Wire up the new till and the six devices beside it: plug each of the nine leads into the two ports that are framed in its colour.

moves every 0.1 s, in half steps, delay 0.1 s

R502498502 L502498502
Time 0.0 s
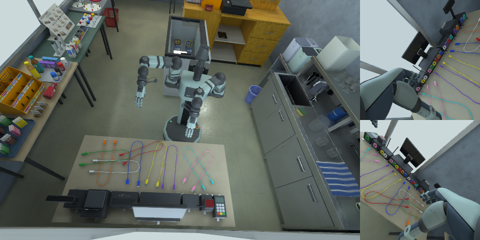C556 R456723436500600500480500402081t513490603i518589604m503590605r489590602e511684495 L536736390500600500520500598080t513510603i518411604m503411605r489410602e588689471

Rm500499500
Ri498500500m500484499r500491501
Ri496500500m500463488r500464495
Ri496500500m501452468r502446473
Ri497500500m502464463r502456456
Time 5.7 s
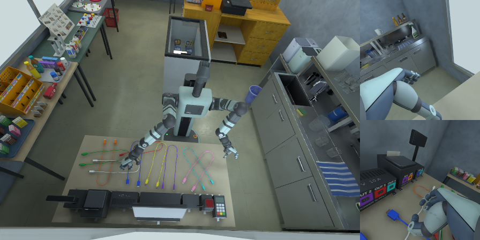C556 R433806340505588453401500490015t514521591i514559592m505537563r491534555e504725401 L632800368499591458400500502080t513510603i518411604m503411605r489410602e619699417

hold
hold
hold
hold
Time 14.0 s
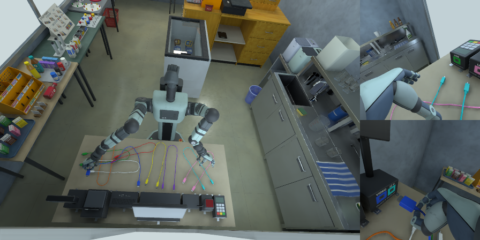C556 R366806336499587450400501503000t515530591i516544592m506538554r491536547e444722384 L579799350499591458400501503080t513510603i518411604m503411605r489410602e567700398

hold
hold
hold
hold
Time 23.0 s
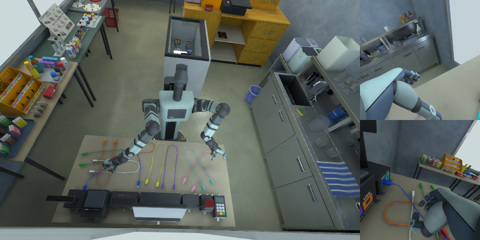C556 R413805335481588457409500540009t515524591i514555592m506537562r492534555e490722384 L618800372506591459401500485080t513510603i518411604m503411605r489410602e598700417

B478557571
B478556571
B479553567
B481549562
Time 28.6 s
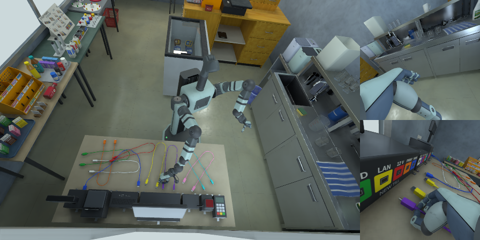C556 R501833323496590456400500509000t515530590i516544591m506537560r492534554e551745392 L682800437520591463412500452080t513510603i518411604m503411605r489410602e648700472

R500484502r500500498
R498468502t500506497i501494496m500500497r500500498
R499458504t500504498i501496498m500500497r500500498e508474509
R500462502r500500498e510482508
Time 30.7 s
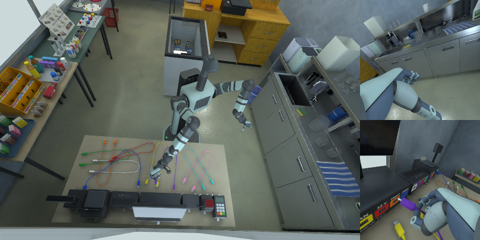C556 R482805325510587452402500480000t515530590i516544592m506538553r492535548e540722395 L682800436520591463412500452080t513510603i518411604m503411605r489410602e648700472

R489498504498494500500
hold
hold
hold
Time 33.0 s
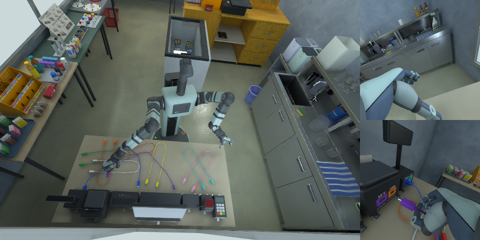C556 R399805336499587450400501503000t515530590i516544592m506538553r492535548e476722388 L624799390510591459403501477080t513510603i518411604m503411605r489410602e601700434

hold
hold
hold
hold
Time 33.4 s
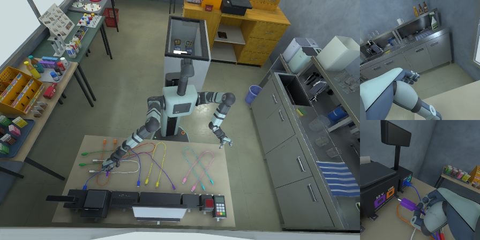C556 R402804336499586450400500503000t515530590i516544592m506538553r492535548e476722388 L626800391509591459403500477080t513510603i518411604m503411605r489410602e601700434

hold
hold
hold
hold
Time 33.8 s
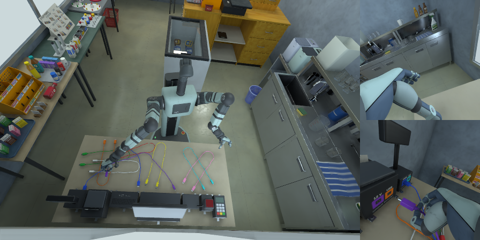C556 R400805336499587450400500503000t515530590i516544592m506538553r492535548e476722388 L625800391510591459403500477080t513510603i518411604m503411605r489410602e601700434

hold
hold
R500506498
R501516494502502500500
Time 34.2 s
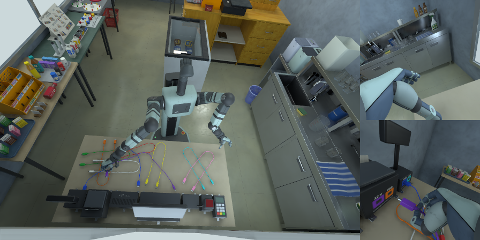C556 R400805336499586450400500503000t515530590i516544592m506538553r492535548e476722388 L625800391510591459403500477080t513510603i518411604m503411605r489410602e601700434

R499530486504506501500
R497542478506508501500
R496550472506508499500
R496552470506508501500
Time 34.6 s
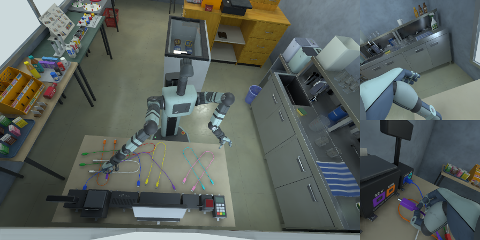C556 R400813331497588453400500507000t515530590i516544592m506538553r492535548e473731385 L625800391510591459403500477080t513510603i518411604m503411605r489410602e601700434

R498544470506506501500
R499532474504504499500
R500516480502502500500
R499506484
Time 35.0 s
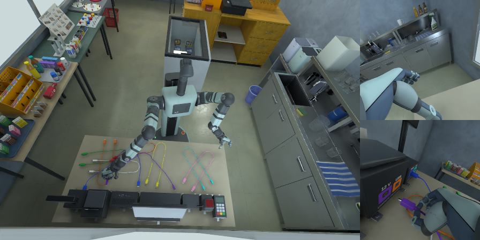C556 R399822325495590457401500511000t515530590i516544592m506538553r492535548e470740383 L625800391510591459403500477080t513510603i518411604m503411605r489410602e601700434

R501502487
R502498489
R501496494
R500498498
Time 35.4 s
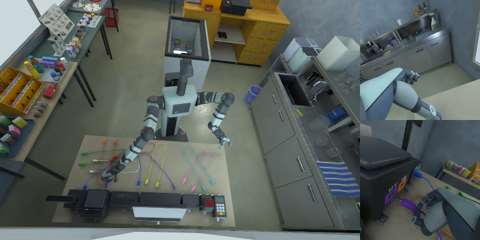C556 R399823321495590457401500511000t515530590i516544592m506538553r492535548e469742382 L625800391510591459403500477080t513510603i518411604m503411605r489410602e601700434

hold
hold
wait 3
R501496504
hold
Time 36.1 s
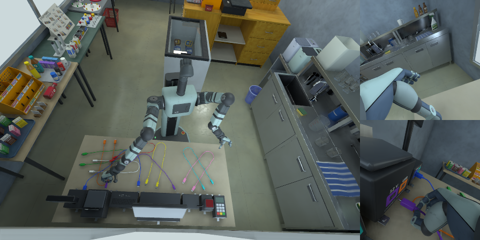C556 R399823321495590457401500511000t515530590i516544592m506538553r492535548e469742382 L625800391510591459403500477080t513510603i518411604m503411605r489410602e601700434

hold
hold
R501498496498500500500
R502498489494498501500
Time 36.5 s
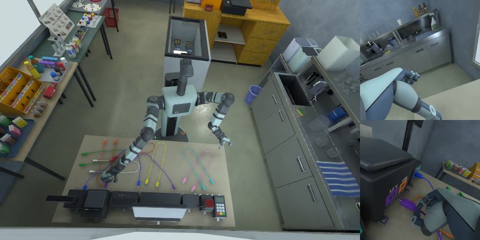C556 R399823321495590457401500511000t515530590i516544592m506538553r492535548e469742382 L625800391510591459403500477080t513510603i518411604m503411605r489410602e601700434

R500498490
R500498492
R500498492
R500498492
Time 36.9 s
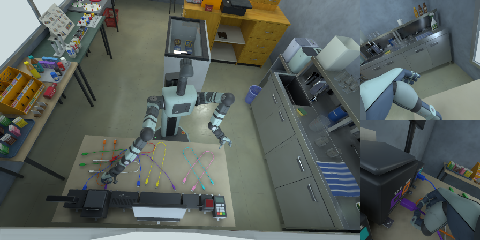C556 R399823318495589455401500510000t515530590i516544592m506538553r492535548e468744382 L625800391510591459403500477080t513510603i518411604m503411605r489410602e601700434

R502496491
R503496493
Rt501505498i501494497r500501499
R503498495t501506497
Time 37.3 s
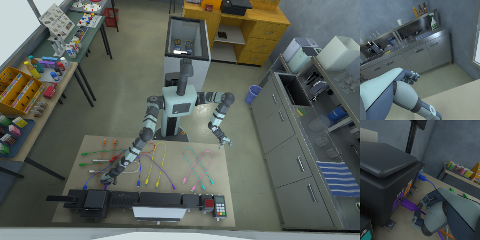C556 R399823317495589455401500511000t514530590i516544592m506538553r492535548e467744382 L625800391510591459403500477080t513510603i518411604m503411605r489410602e601700434

Rt501507497i501492496
Rt502508496i501492495m500500499
Rt502510495i501489493
R505496493t502513494i502488492
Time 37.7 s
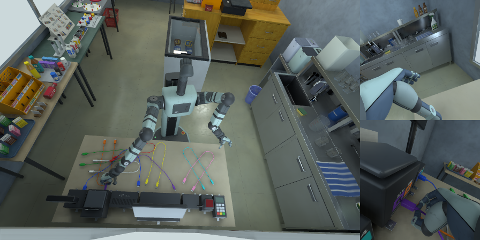C556 R399823317495589455401500511000t514530590i516544591m506538553r492536547e467745382 L625800391510591459403500477080t513510603i518411604m503411605r489410602e601700434

R506494489i503487492
R507494486r500500499
R509496484
R507496482
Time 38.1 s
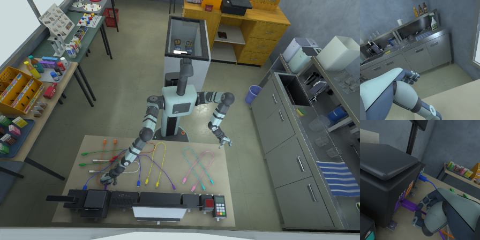C556 R399823316495589455401500511000t512531589i516544592m506538553r492536547e467745382 L625800391510591459403500477080t513510603i518411604m503411605r489410602e601700434

R506496478
R509496476
R511496475
R513494475
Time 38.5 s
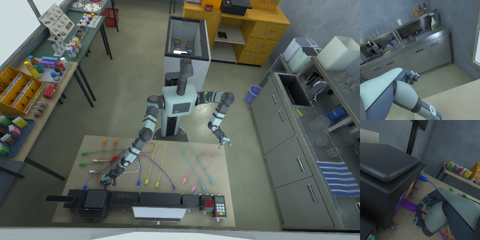C556 R399823315494590456401500512000t512531589i516544591m506538553r492536547e466746382 L625799391510591459403500477080t513510603i518411604m503411605r489410602e601700434

hold
hold
R509494482
hold
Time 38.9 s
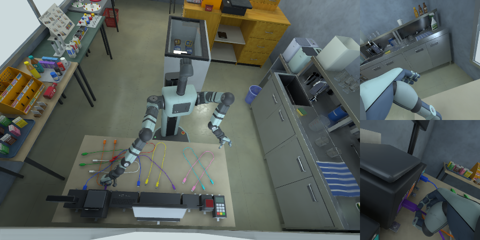C556 R399823314494590456401500512000t512531590i516544592m506538553r492536547e466747382 L625800391510591459403500477080t513510603i518411604m503411605r489410602e601700434

R509494484
R507494493
R502496502t505513493
R502496502t504508496i502492494m500499502r500499502
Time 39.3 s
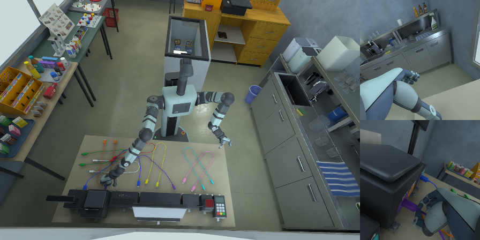C556 R399823315495589455401500511000t512531590i516544592m506538553r492536547e467746382 L625800391510591459403500477080t513510603i518411604m503411605r489410602e601700434

Rt503500499i500502498m500498506r500499504
Rt502495501i499509500m499499506r500497506
Rt502494501i499509500r500498506
Rt501494501i499509501m500500502r500500505
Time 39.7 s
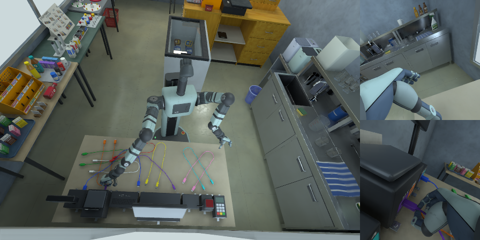C556 R399823314495589455401500510003t514528590i515551591m505537558r492533552e467745382 L625800391510591459403500477080t513510603i518411604m503411605r489410602e601700434

Rt501495501i499503500m500500502r500500503
R501498504t500499500m500500504
R501496504i500499500r500500501
R501490506m500500502
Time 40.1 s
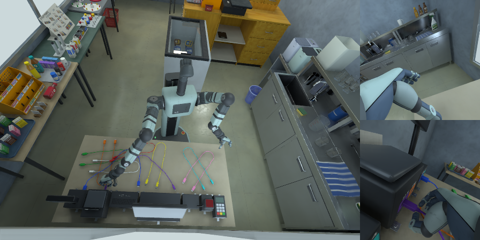C556 R399823314495589455401500510009t515524590i515555592m505536562r492534555e467745382 L625800391510591459403500477080t513510603i518411604m503411605r489410602e601700434

R502482510
R504468520e517474503
R506452527500498500500t500499500e526460505
R518444537500496500500e533444510
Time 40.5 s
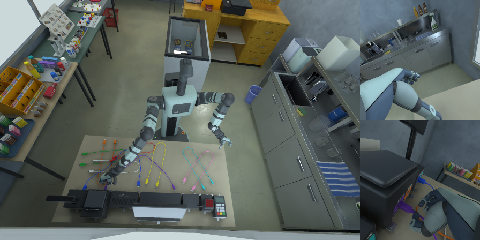C556 R400816318495589455400500510008t515525590i515554592m505536562r492534556e470739383 L625800391510591459403500477080t513510603i518411604m503411605r489410602e601700434

R533446542500492500500
R555456540500486500500
R574468534500482500500
R589480524498478500500
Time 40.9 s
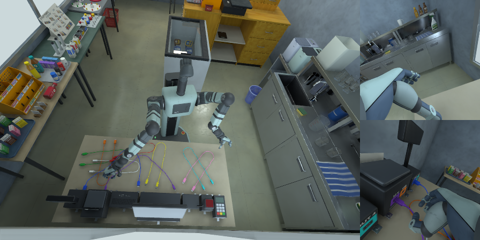C556 R411807326500589454400500500009t514524590i515554592m505536562r492534556e481725387 L625800391510591459403500477080t513510603i518411604m503411605r489410602e601700434

R598488521498474498500e568474523
R592494518500476498500
R577494515500478500500
R553496509500484500500
